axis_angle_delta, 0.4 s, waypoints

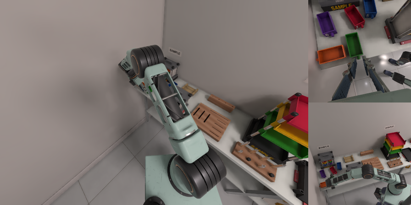R 630 179 35, 14 -35 -93, -73 -67 14, 24. Base. Camera -4 131 647, 63 -4 -78, -6 -100 0

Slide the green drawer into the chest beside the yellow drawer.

position: 0.3 -0.1 -2.5; rotation: 0.86 0.51 -0.07 0.6
base: 0.0 0.0 0.0
